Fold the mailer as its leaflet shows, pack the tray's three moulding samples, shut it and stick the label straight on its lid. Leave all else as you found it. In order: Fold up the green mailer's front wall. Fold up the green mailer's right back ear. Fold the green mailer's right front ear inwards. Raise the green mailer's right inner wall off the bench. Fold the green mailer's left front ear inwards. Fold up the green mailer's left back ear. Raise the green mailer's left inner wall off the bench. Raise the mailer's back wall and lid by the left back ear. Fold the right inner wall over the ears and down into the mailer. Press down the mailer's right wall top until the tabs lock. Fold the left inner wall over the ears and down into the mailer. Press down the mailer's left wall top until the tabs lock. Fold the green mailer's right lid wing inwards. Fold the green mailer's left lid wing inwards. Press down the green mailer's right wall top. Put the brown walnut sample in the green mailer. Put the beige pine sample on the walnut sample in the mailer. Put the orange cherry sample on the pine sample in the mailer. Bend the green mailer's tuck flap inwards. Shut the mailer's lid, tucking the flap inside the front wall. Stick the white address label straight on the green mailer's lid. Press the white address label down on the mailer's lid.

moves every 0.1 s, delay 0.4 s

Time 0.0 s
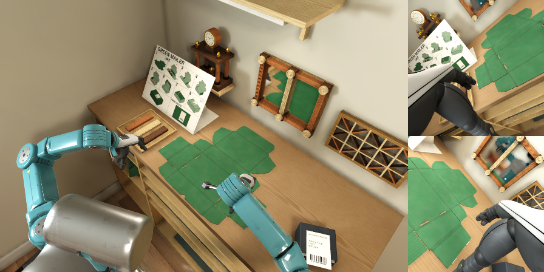C547 R528705374500600500556500583096t515488623i521606624m504606625e556682298 L430707418500600500444500417096t515512623i521394624m504394625e351691404

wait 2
R500501500 L500501500
Re500498499 Le498498498
Re499497498 Le498496497
hold
Re499495497 Le497494496
Re499494496 Le495492496
Re498492495 Le495490495
R500501500e498493496 L500501500e495491495
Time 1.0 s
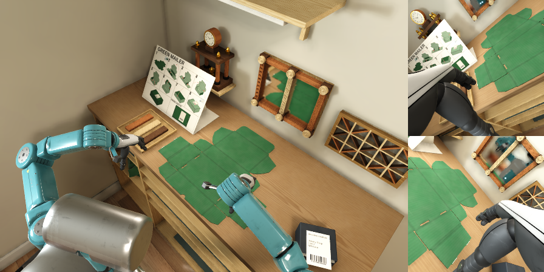C547 R528706374500600500556500583096t515488623i521606624m504606625e556681298 L430707419500600500444500417096t515512623i521394624m504394625e350690403

Re498491495 Le495489494
Re498492495 Le495489494
Re497490495 Le495487494
R500501500e497490494 Le495486494
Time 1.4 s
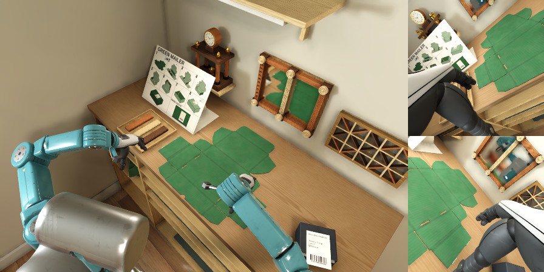C547 R528706374500600500556500583096t515488623i521606624m504606625e555679296 L430707418500600500444500417096t515512623i521394624m504394625e348687402

Re497489494 Le495486493
Re496488494 Le495485493
Re496488494 Le495484493
R500501500e496488495 Le496484494
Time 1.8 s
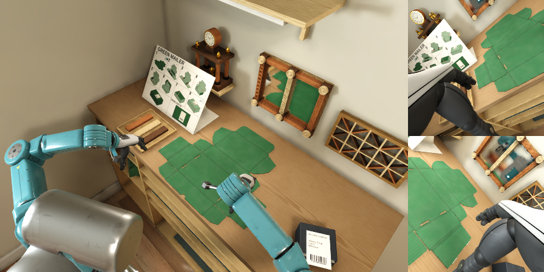C547 R528706374500600500556500583096t515488623i521606624m504606625e554675294 L430707419500600500444500417096t515512623i521394624m504394625e347682399

Re496487495 Le496484494
Re496487495 Le497484494
Re496487496 Le497483495
Re496488496 Le498485495
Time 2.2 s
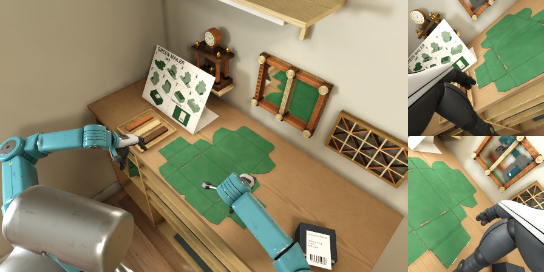C547 R528706374500600500556500583096t515488623i521606624m504606625e552670292 L430707418500600500444500417096t515512623i521394624m504394625e345676396

Re496488496 Le498486495
Re496487496 Le499485495
Re496487497 Le499484496
Re496489497 Le499485496
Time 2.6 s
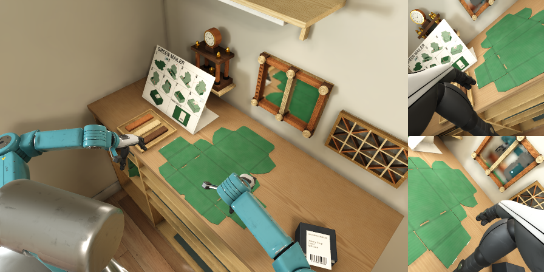C547 R528706374500600500556500583096t515488623i521606624m504606625e551664290 L430707418500600500444500417096t515512623i521394624m504394625e343669394

R500500500e496489497 Le500486496
Re495488498 Le500485496
Re495487498 Le500485496
Re495486498 Le501484497
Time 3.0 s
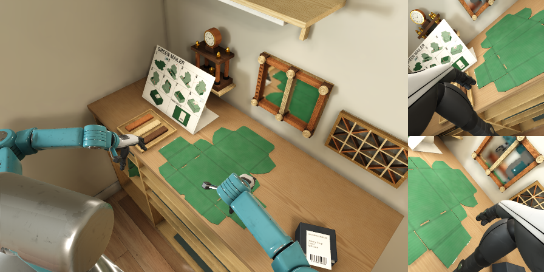C547 R528706374500600500556500583096t515488623i521606624m504606625e549659289 L430707419500600500444500417096t515512623i521394624m504394625e343662392

R500500500e495487498 Le501485497
Re495487499 L500499500e501485497
Re496489499 Le501487497
Re496491499 Le501489498
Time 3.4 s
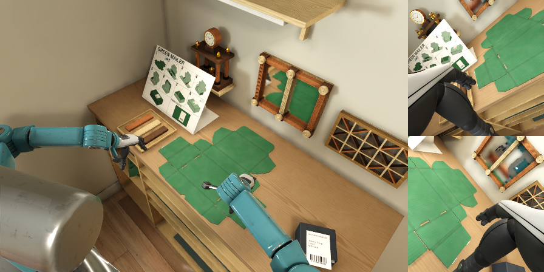C547 R528706374500600500556500583096t515488623i521606624m504606625e547654288 L430707419500600500444500417096t515512623i521394624m504394625e343656391

Re497492499 Le501491498
R500499500e497492500 Le501492498
Re498494500 Le501493499
R500499500e498495500 Le501494499
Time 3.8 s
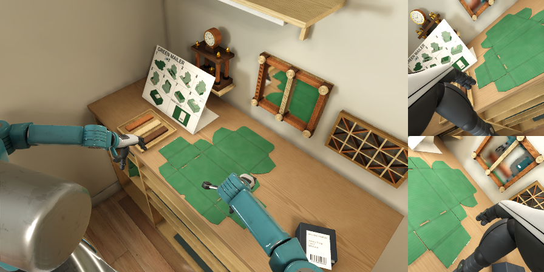C547 R529706374500600500556500583096t515488623i521606624m504606625e545648287 L430707419500600500444500417096t515512623i521394624m504394625e343650389

Re498496500
hold
L500499499
R500499500e500498500 Le500498500
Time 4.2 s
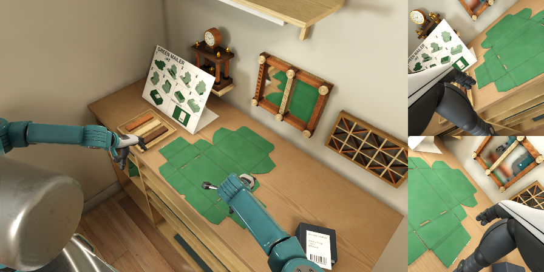C547 R528706374500600500556500583096t515488623i521606624m504606625e544645287 L430707418500600500444500417096t515512623i521394624m504394625e344646389

hold
hold
hold
hold
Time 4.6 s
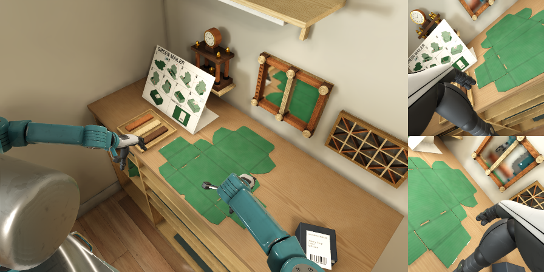C547 R528706374500600500556500583096t515488623i521606624m504606625e543644287 L430707418500600500444500417096t515512623i521394624m504394625e344645389

B503501499
B512505496
B526511492
B538516488
B548519486
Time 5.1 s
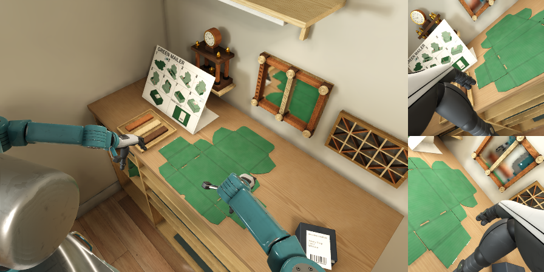C547 R528706375500600500556500583096t515488623i521606624m504606625e543644287 L430707418500600500444500417096t515512623i521394624m504394625e344645389

B553521484
B555522483
L500500500 B553521483
B547519485
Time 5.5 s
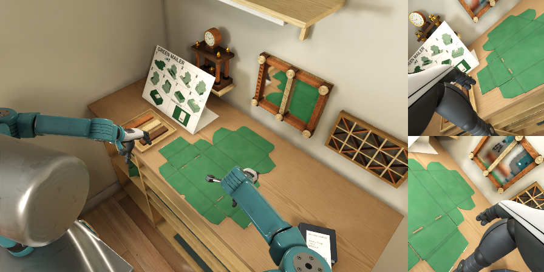C547 R533705382500600500558500582096t515488623i521606624m504606625e545644295 L435706428500600500442500418096t515512623i521394624m504394625e349645401

B538515488
B526510492
B513505496
hold
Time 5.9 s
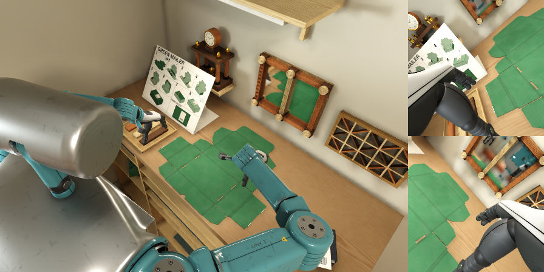C547 R543706402500600500562500579096t515488623i521606624m504606625e552644314 L448707453500600500438500422096t515512623i521394624m504394625e361645429

hold
hold
hold
hold
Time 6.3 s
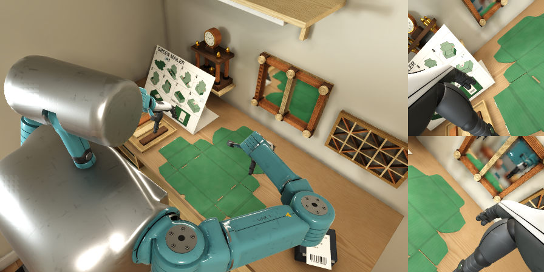C547 R550706412500600500564500577096t515488623i521606624m504606625e555644323 L456707466500600500436500423096t515512623i521394624m504394625e368645444

hold
hold
hold
L503500499500501500500
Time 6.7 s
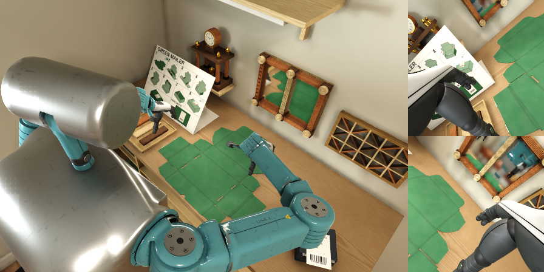C547 R549705411500600500564500577096t515488623i521606624m504606625e555644323 L456707465500600500436500423096t515512623i521394624m504394625e368645443

L509500495501504499500
L517499490502507498500e508511500
L525498485503510497500e512519499
L533497480503512496500e516524498
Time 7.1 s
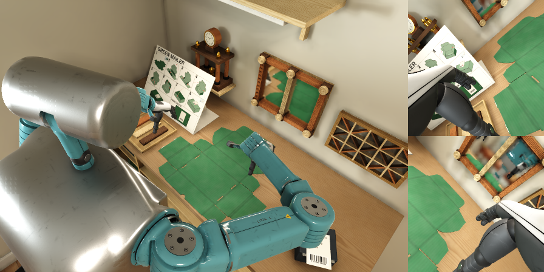C547 R549705411500600500564500577096t515488623i521606624m504606625e555644323 L456707465500600500436500423096t515512623i521394624m504394625e368645444

L538496476504514494500e519528495
L540495474504514493500e520534491
L539493473504513491500e520540486
L537492474504511490500e519545480
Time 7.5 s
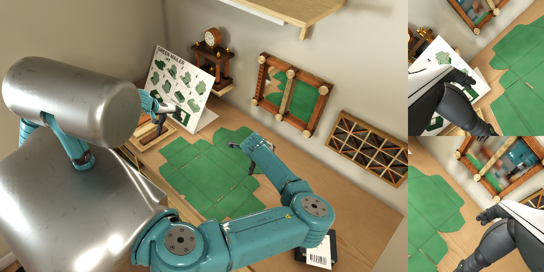C547 R549705411500600500564500577096t515488623i521606624m504606625e555644323 L462706461503600502429503430096t515512623i521394624m504394625e371649444

L532492478504509489500e517547473
L523493485504505489500e514548465
L513497494503500490500e510547458
L502503503502495492500e507545453
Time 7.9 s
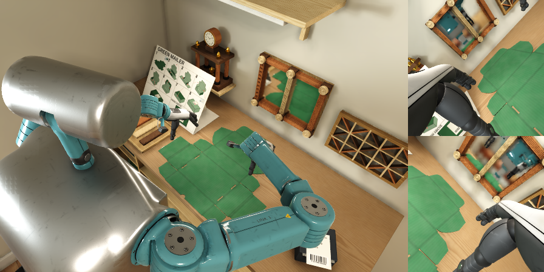C547 R549706411500600500564500577096t515488623i521606624m504606625e555644323 L479704451513599506418514445096t515512623i521394624m504394625e379663440

L490511510501492495500e504540448
L478519515501489498500e501535445
L468527517500487501500e499529445
L460533515499487505500e498523446
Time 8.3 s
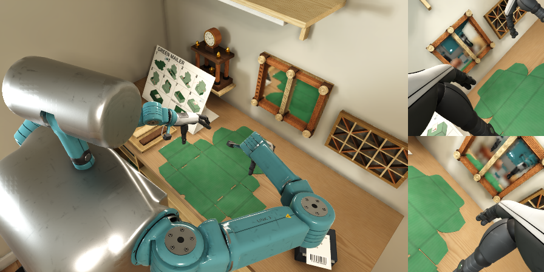C547 R550705411500600500564500577096t515488623i521606624m504606625e555644323 L490701444529595509417530453096t515512623i521394624m504394625e386683426

L456535512498487507500e498516450
L455535509498488508500e497510455
L458532505498490508500e497507463
L465526501498492507500e498504471
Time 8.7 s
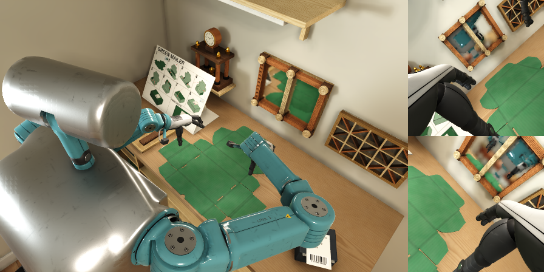C547 R549706411500600500564500577096t515488623i521606624m504606625e555644323 L482708450531594514426533442096t515512623i521394624m504394625e386697404

L475518500498494505500e499502480
L486509500499497503500e500501489
L495504500500499502500e501501496
Le501500500
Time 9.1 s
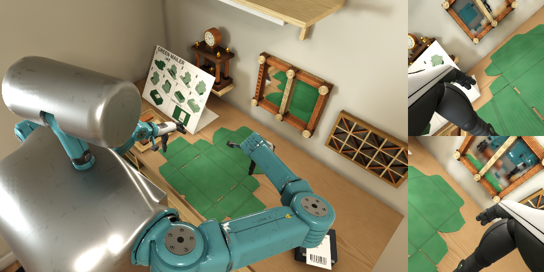C547 R549705411500600500564500577096t515488623i521606624m504606625e555644323 L463723454518597515434524429096t515512623i521394624m504394625e385702385

hold
hold
hold
R499500501
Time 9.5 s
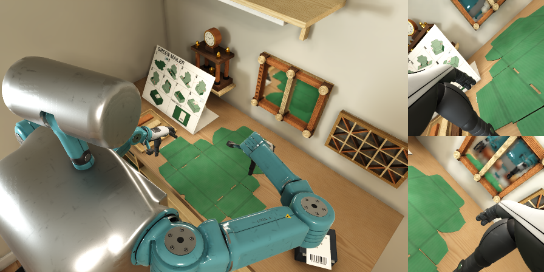C547 R549705411500600500564500577096t515488623i521606624m504606625e555644323 L456728454512598514436519425096t515512623i521394624m504394625e384703380

R496499505501498500500
R491497511503496500500e497509503
R486496517504493499500e494516505
R483495521506491499500e491521507
R481492525508491499500e489524508
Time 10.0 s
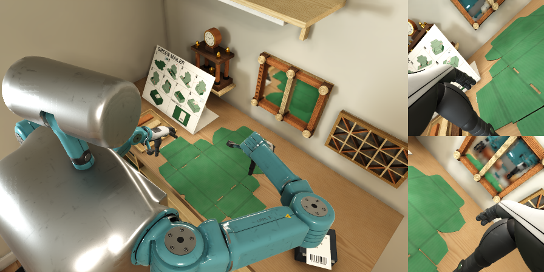C547 R549705411500600500564500577096t515488623i521606624m504606625e555644323 L456728454512598514436519425096t515512623i521394624m504394625e384703380

R480490527509491498500e485529508
R482490527510491498500e481534509
R487490525511493498500e479536505
R494493521510496498500e475539503
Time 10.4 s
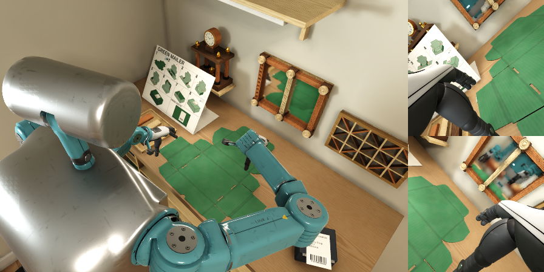C547 R544704418501600506557495582096t515488623i521606624m504606625e553649325 L456728454512598515436519425096t515512623i521394624m504394625e384703380

R503496515509499498500e472539501
R512504508508502498500e470539497
R520512499506505497500e468538494
R525520491502507497500e466536492
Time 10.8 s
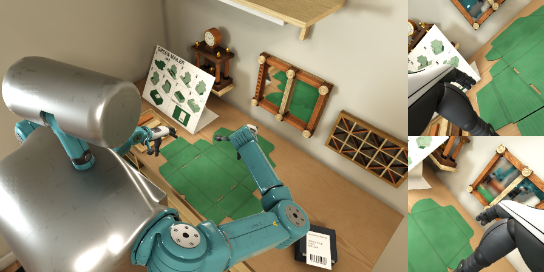C547 R537700430501598519546482587096t515488623i521606624m504606625e546663329 L456728454512598514436519425096t515512623i521394624m504394625e384703380

R529527483499508498500e466532491
R529534476497509498500e467528489
R527538470495509499500e469524488
R523539468494509499500e472520489
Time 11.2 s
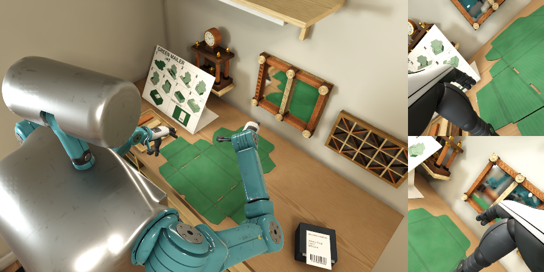C547 R541700434505595530547471584096t515488623i521606624m504606625e533679328 L456728454512598514436519425096t515512623i521394624m504394625e384703380

R519536469493508499500e476515491
R513530474494506499500e481511493
R508522480495504500500e486507495
R504513488e492504497
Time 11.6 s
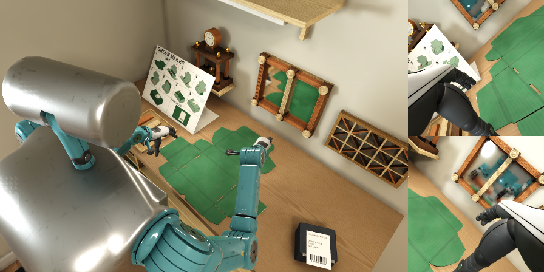C547 R553714424510596525556474579096t515488623i521606624m504606625e520691324 L456728454512598514436519425096t515512623i521394624m504394625e384703380

R502504496499501500500
L500500500
hold
hold
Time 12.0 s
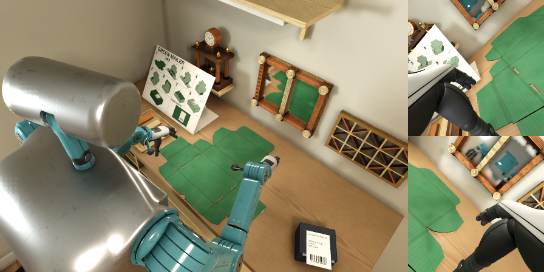C547 R559727413512598516563480575096t515488623i521606624m504606625e511696320 L456728454512598514436519425096t515512623i521394624m504394625e384703380

R499505500t500503501i500497501m500497500 L500504500t500497501i500503501m500503500e496500501
R499509500t500508501i500492501m500491500e505500496 L500509499500499500500t500492501i500508501m500509500e493499502
R500511500500499500500t500512501i500489501m500488500e508499494 L499511499t500488501i500511501m500512500e492499502
R501510499t500511500i500488500m500488500e507499495 L499510499t500489500i500512500m500512500e492499502
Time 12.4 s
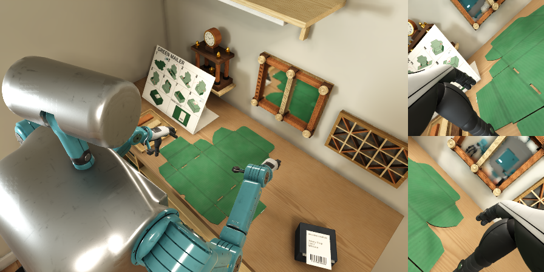C547 R560728412512598515563481575096t515488623i521606624m504606625e510696320 L456728454512598514436519425096t515512623i521394624m504394625e384703380

R500510499t500511500i500489500m500488500e505499496 L500510499t500489500i500511500m500512500e492498503
R499509500t500512500i500489500m500488500e505499497 L500509500t500488500i500511500m500512500e493498504
R500508500t500505500i500498500m500498500e506498498 L500509501t500495500i500502500m500502500e493498505
R500509500t500514500i500492500m500496500e506499498 L500508500t500486500i500508500m500504500e494499505
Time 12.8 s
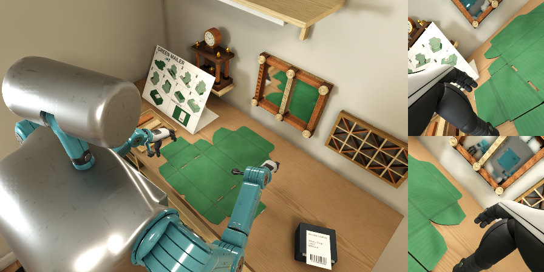C547 R560732411512598515563481575082t515498625i521595626m504596625e512696319 L456732453512598515437519425082t515502625i521405626m504404625e382703380

R500508500t500503500i500497500m500497500e506498498 L500508500t500497500i500503500m500503500e496499502
R500508500t500507500i500494500m500496500e505498498 L500508500t500493500i500506500m500504500
Rt500497500i500500499 Lt500503500i500500499
Ri500501500 Li500499500
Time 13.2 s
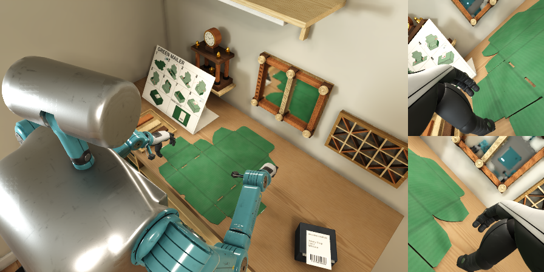C547 R560736411512598515563481576061t515509624i521585626m504586625e514695317 L456735453512598515437519425062t515491624i521415626m504414625e379702382

L500500500
hold
R500500500
R500504500 L500504500
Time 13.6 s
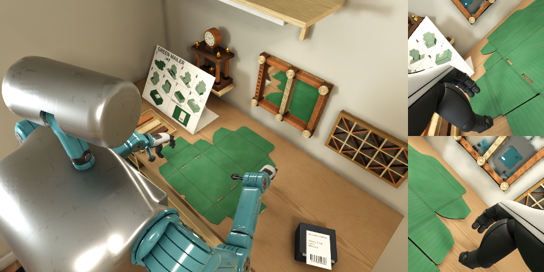C547 R560738411512598515563481575052t515514625i521580625m504582625e516695316 L456738453512598515437519425052t515486625i521420625m504418625e379702383

R500512500e506498499 L500512500
R499516500e507498498 L501515499
R499513499 L502513499
R495509499 L505509500
R491504500e498501499 L508504500e504500504
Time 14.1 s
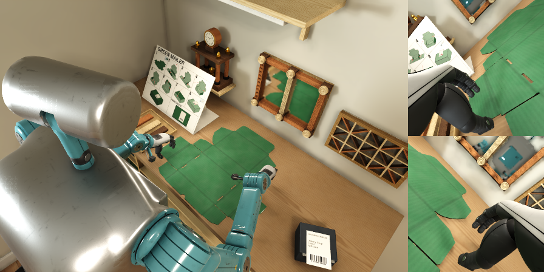C547 R560739411512598515563481576055t515512625i521582626m504582625e516695316 L456739453512598515437519425055t515488625i521418626m504418625e379702382

R489503501e499501498 L510503499e504500505
R491503501 L509503500t502498500
R493503499 L507503498500502500500
R496503497t502497500 L504503494500505499500t503497500
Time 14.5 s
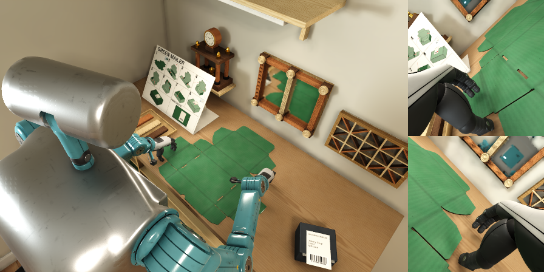C547 R558743411512598515563480575053t514513624i521582626m504582625e517695316 L457743453512598515437519425057t514490624i521418626m504418625e380702382

R499503495 L501503490500508499500t504498500
R500503494t502495500 L500503487500511499500t504499500
R500502493 L500502484500513500500
R500502492t501494500 L499502483500515500500t503503501
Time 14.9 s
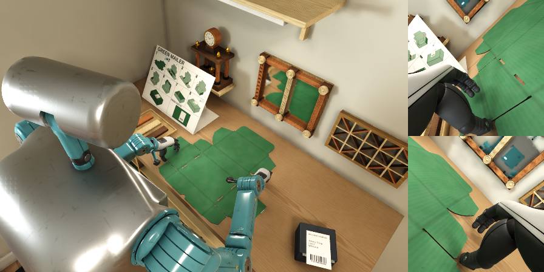C547 R555744411512598515563481576052t514514624i521582626m504582625e517695315 L460743453512598514435518426055t513489624i521418626m504418625e381702384

R500503492t500494500 L500502482500516500500
R500503492 L500502481500516500500t503504501
R500503491 L499502479499517500500t503505500
R500503491 L499503479499517500500
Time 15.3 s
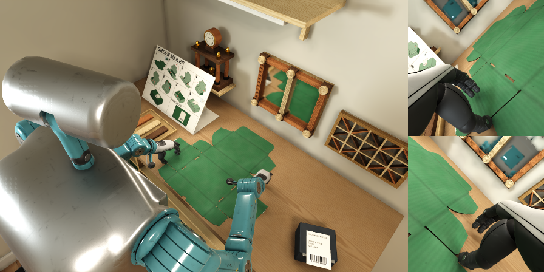C547 R555744409512598515563481576053t516514624i521582626m504582625e517695313 L461744447514598512424519438051t515485624i521418626m504418625e375701387

R500503491t499495501 L499503479499516500500t503505500
R500503491 L498502480499516499500
R500503491t498495501 L498503481499515499500
R500503492t497495500 L498503482500514500500t502504501
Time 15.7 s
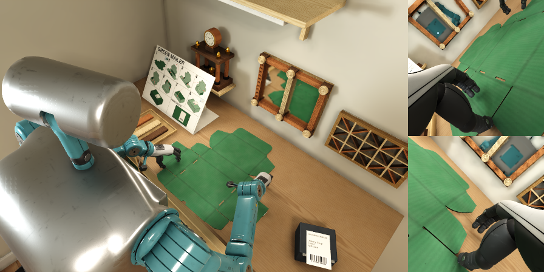C547 R555744406512598515563481575054t517513624i521582626m504582625e517696310 L460743440517598509412519457053t515486624i521418626m504418625e367696394

R500504493 L498503483500513500500
R500504494 L498503485499511500500
R502502495t497495499 L496502489499508500500t503504500
R506500496 L493500493
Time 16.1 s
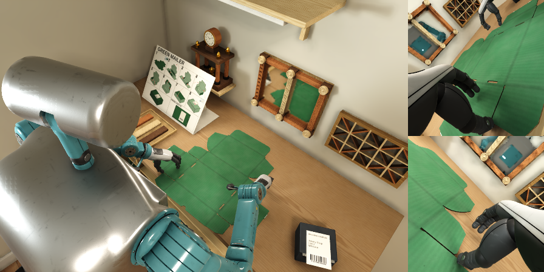C547 R555743403512598515563481575054t517512625i521582626m504582625e517696307 L460743432519598505405519477054t515487624i521418626m504418625e361691401

R509490498t497496499 L491489497t503504500
R509472500 L491472499t501503500
R506468501t500503500 L494469500t498499500
R502482500t501504501 L497483499t498497500
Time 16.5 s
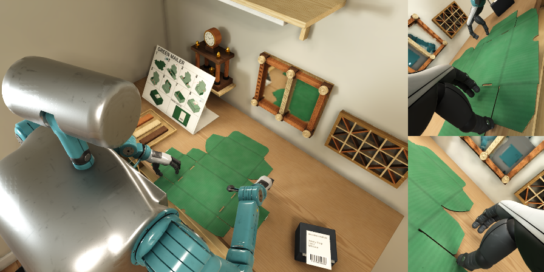C547 R556743402512598515563481575057t516510624i521582626m504582625e517697305 L459743427519598502402519491055t516488625i521418626m504418625e359688406

Lt498497500
Rt501502500
hold
hold
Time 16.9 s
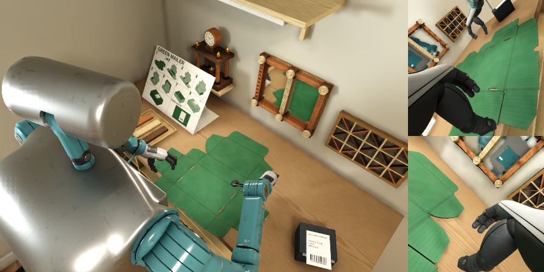C547 R559734402512598515563481575058t514509624i521582626m504582625e520695305 L456734426519598502402519491058t517491625i521418626m504418625e354684408

Le503509489
Le507517477
Le510520471
L500500500e513519471
Le515519470
